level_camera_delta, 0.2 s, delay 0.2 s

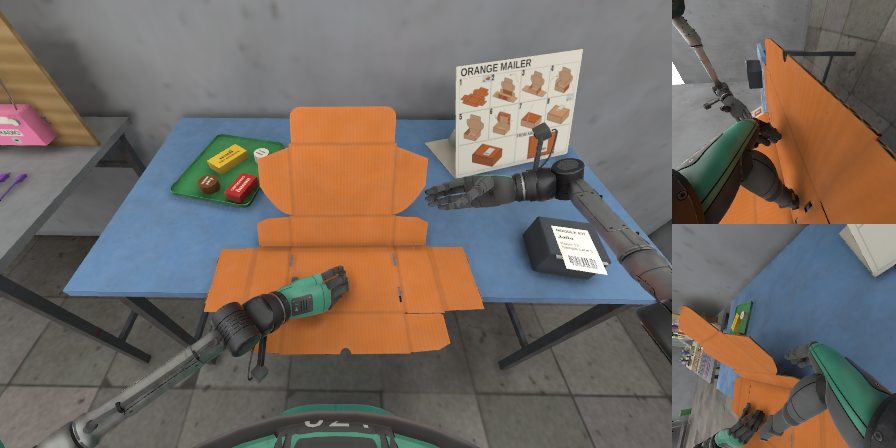R 237 440 435, -93 14 -34, -20 57 80, 96, tips 15 -12 123, 21 106 124, 4 107 125, -13 107 122, -28 105 102. L -41 568 292, 4 63 77, -100 6 1, 87, tips 5 2 124, 14 -100 124, 3 -99 125, -12 -101 122, -28 -100 105. Base. Head 0 48. Camera 577, 0 77 63, 100 0 0

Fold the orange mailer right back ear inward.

R495512505496497493496t500506502i500494501m500494500r500494500l500496502 L497514501497499504502t509502500i507501501m501499500r500500500l500500500 B500500500 E500500
